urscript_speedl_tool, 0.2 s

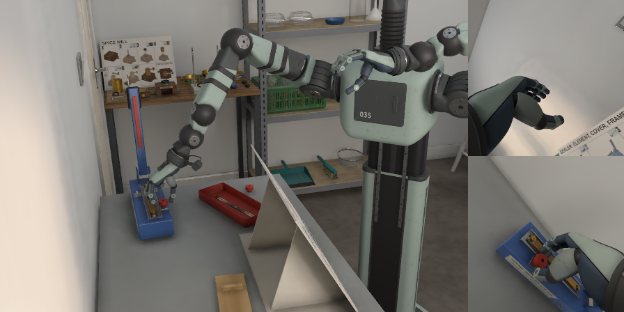R -227 671 1352, 0 100 0, -97 0 -24, 30, tips 12 17 104, 19 60 105, 4 60 105, -8 36 48. L 235 302 1189, -73 64 -24, 60 77 20, 49, tips 12 -8 104, 17 -70 105, 4 -70 105, -11 -71 102. Base. Camera 755, -1 37 93, 100 4 0

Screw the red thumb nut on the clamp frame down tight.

speedl(in_tool([0.000, -0.004, 0.005, 0.02, -0.01, -1.38]), a=5) # right
rq_move(158) # right
set_thumb([0.005, 0.002, 0.005]) # right
set_index([0.000, 0.000, 0.000]) # right
set_middle([0.005, 0.001, 0.000]) # right
set_ring([0.000, -0.007, 0.015]) # right
speedl(in_tool([0.001, -0.001, 0.002, 0.00, 0.00, 0.00]), a=5) # left
rq_move(99) # left
set_thumb([0.000, 0.000, 0.000]) # left
set_index([0.000, 0.000, 0.000]) # left
set_middle([0.000, 0.000, 0.000]) # left
set_ring([0.000, 0.000, 0.000]) # left
set_base([0.000, 0.000, 0.00])
